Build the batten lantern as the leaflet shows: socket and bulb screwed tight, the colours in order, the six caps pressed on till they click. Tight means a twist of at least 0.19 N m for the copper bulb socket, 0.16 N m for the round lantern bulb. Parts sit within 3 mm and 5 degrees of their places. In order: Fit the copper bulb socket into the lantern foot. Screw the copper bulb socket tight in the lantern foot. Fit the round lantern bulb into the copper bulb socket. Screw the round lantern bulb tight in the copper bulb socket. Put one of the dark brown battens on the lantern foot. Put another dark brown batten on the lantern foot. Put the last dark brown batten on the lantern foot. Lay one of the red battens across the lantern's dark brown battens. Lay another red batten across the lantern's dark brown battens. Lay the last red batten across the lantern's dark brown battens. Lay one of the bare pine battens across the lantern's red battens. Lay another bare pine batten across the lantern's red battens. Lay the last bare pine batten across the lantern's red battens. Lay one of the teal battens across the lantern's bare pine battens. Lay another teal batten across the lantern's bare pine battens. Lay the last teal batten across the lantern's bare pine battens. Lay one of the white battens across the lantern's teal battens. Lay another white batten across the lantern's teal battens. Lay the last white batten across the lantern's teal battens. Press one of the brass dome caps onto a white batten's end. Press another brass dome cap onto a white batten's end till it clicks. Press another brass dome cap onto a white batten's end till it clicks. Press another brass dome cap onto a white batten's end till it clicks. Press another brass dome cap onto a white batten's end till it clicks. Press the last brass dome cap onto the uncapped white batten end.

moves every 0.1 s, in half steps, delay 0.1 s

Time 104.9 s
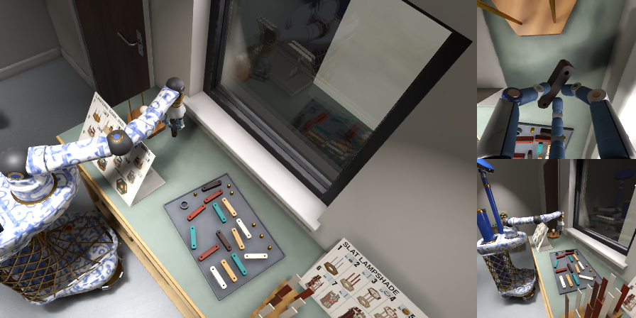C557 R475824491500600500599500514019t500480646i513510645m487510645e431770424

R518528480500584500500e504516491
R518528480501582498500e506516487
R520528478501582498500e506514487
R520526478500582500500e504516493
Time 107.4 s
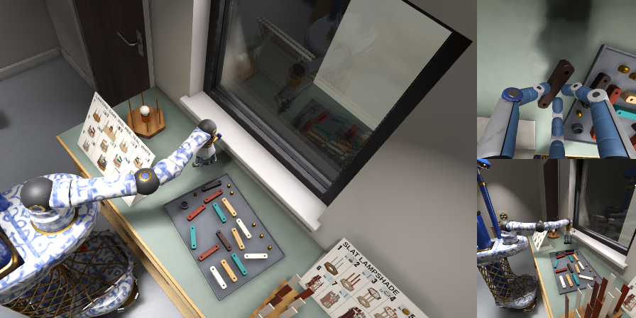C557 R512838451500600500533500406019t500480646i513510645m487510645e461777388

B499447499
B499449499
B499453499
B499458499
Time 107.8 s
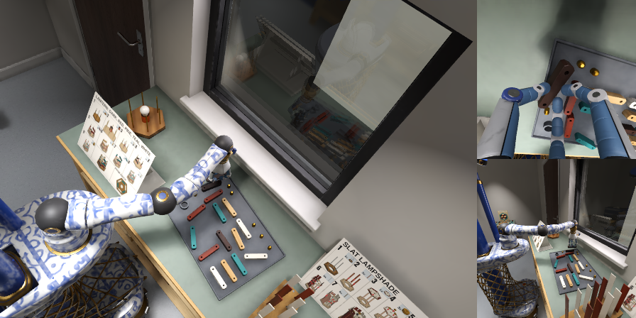C557 R529838433500600500533500406019t500480646i513510645m487510645e477777371

B499463499
B499469500
B499476500
B499484500
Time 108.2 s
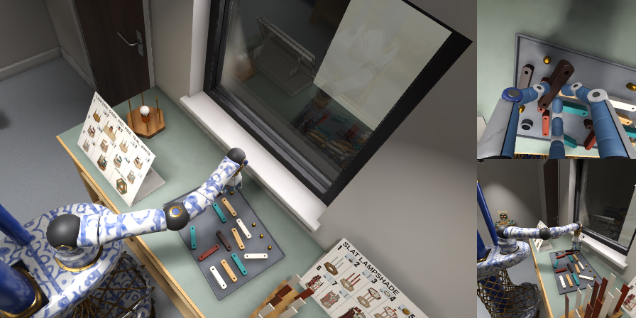C557 R540838420500600500533500406019t500480646i513510645m487510645e488777358

B500491500
hold
hold
hold
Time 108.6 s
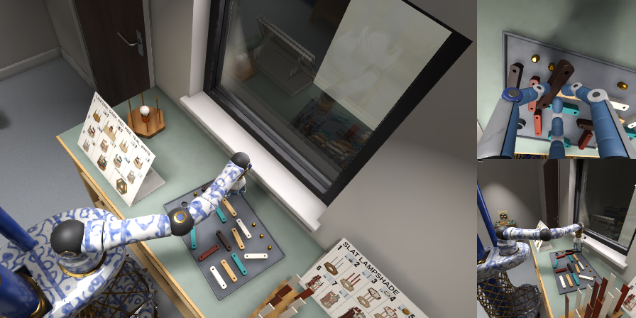C557 R543838417500600500533500406019t500480646i513510645m487510645e491777355

hold
hold
Re502488499
Re500464502
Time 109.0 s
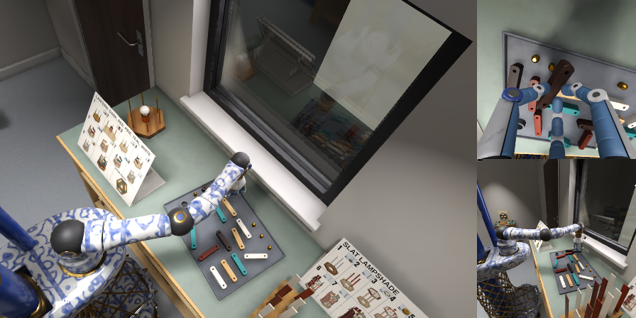C557 R543838417500600500533500406019t500480646i513510645m487510645e491777355

R500498502e495450503
Re494450509
Re491450512
Re487448517
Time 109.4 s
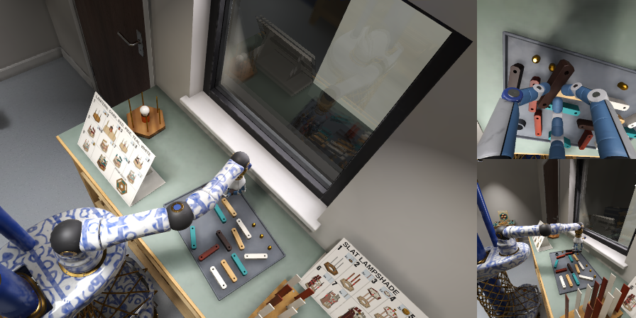C557 R543838417500600499533499406019t500480646i513510645m487510645e491768356

R500496500e484450521
Re484458523
Re481462526
Re480466530
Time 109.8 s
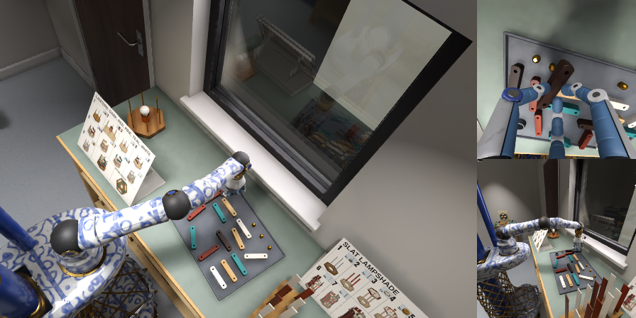C557 R543838417500600499533499406019t500480646i513510645m487510645e488757361

R500498502e478472531
Re477476533
R500498502e477480535
Re476484537
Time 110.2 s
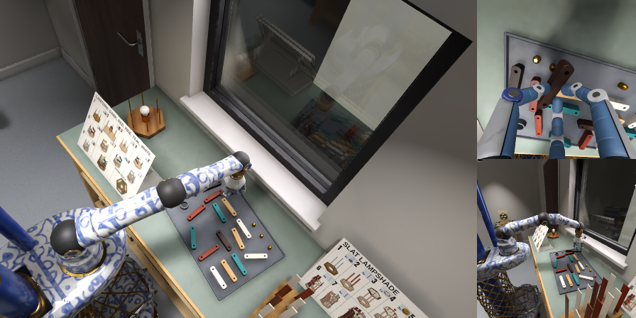C557 R543838417500600499533499406019t500480646i513510645m487510645e483751368

Re474488537
Re476494539
Re476498539
R500498502500498498500e478498538
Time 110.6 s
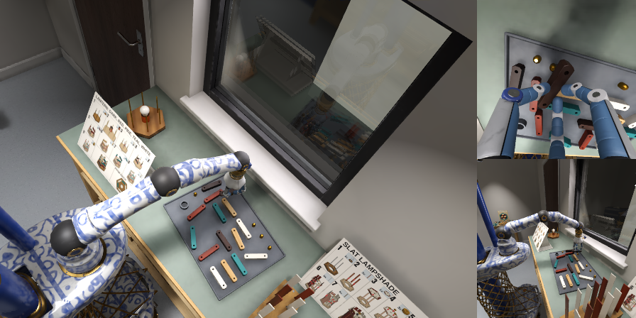C557 R543838417500600499533499405019t500480646i513510645m487510645e478748376

R500500502e476502537
R500500500500504500500e479510536
R503502497500516500500e488510522
R509504490500534500500
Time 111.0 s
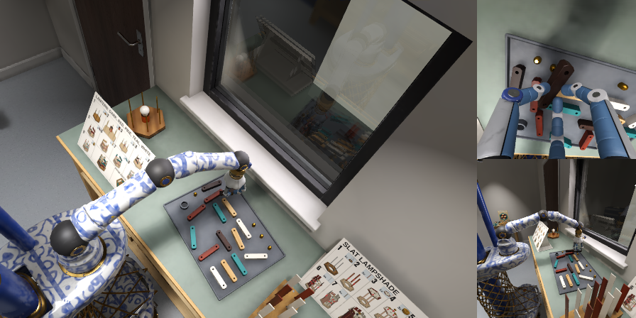C557 R543838417500600500530499405019t500480646i513510645m487510645e473749384

R515506483500556500500
R519506480502574500500
R522508479502582500500
R522510477500582500500
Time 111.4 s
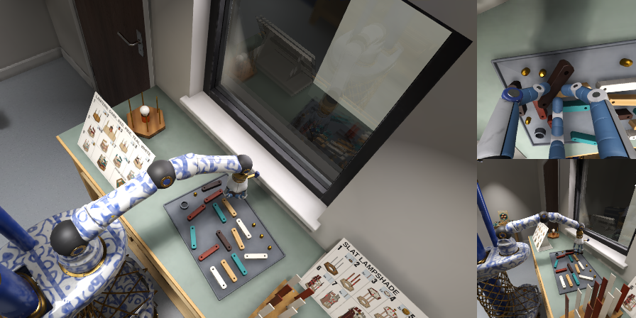C557 R547839413500600500484500401019t500480646i513510645m487510645e474752385

R522508477500582500500
R520510478500582500500
R519514480500576500500
R517520484500564500500
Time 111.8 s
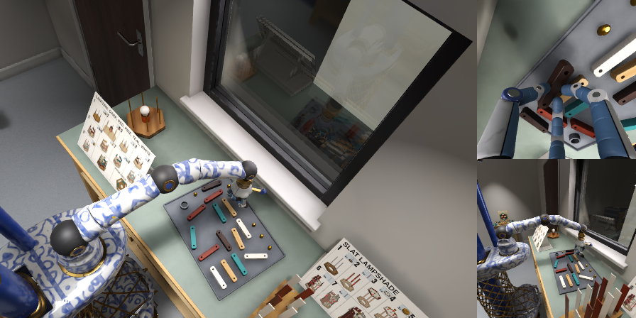C557 R552841408500600500429500429019t500480646i513510645m487510645e476757383

R511526488500540500500
R504526493500520500500
R500514498
hold
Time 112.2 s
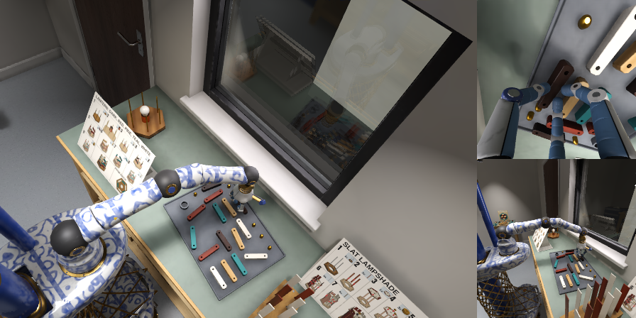C557 R553847406500600500413500451019t500480646i513510645m487510645e479762382

hold
R501506502
R501512502
R500516500
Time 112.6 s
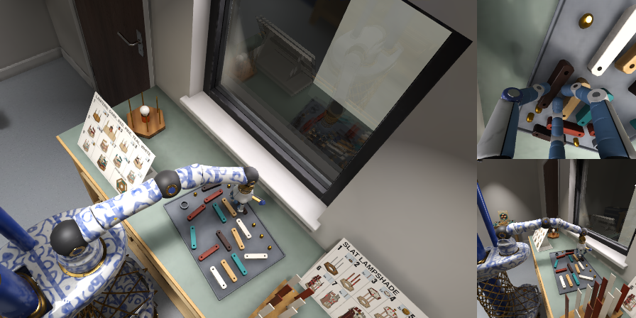C557 R554848406500600500413500451019t500480646i513510645m487510645e479763382

R498514500
R500510500
R500508500500502500500
hold
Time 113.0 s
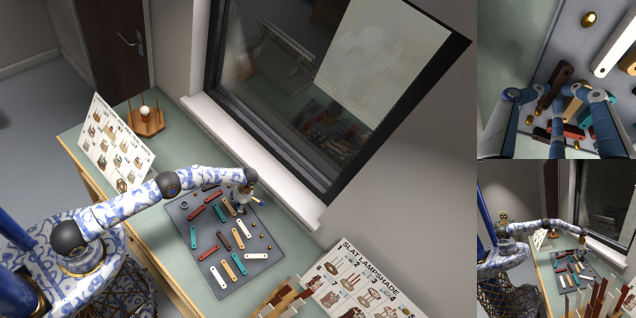C557 R554849407500600500413500451019t500480646i513510644m488510645e479764382

hold
Ri498497499
Rt500501499i502499500m497499500
Rt500495500i508503502m491502502
Rt500491500i512505502m487505502
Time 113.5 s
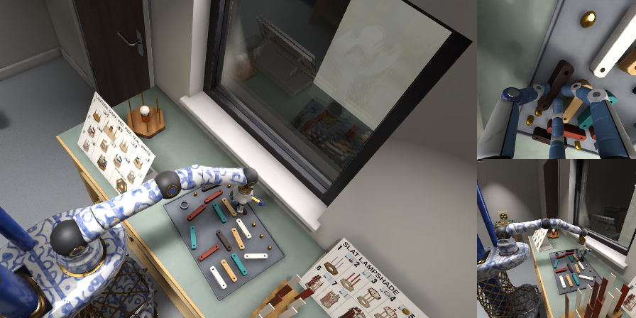C557 R554849407500600500413500451019t500479646i513510644m488510644e479764382

Rt500491501i513505503m486505503
Rt500494500m491504501
Rt500498500i503502500m496502500
Rm499500500
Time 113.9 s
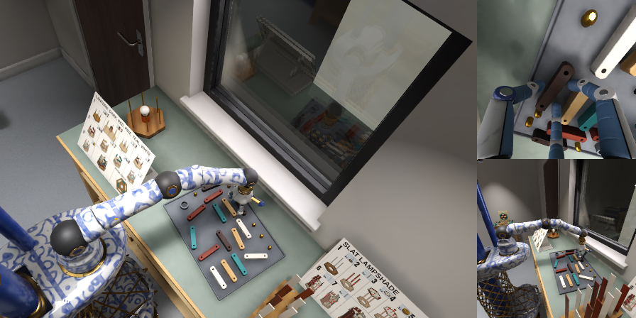C557 R554850406500600500413500451044t500470647i526515647m474515647e479765382

R500498498
R500484498
R500470500
R498468500
R500474500
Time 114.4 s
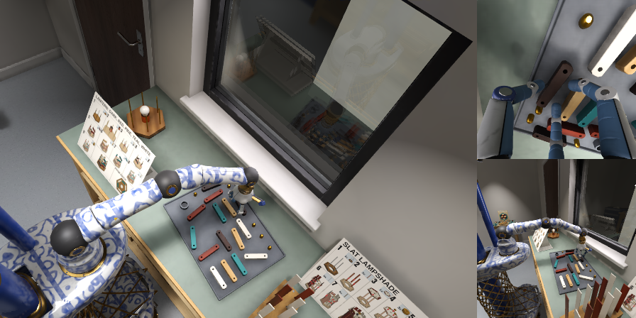C557 R554847406500600500413500451044t500470646i526515646m474515647e479762382

R500486500
R500494500
hold
hold
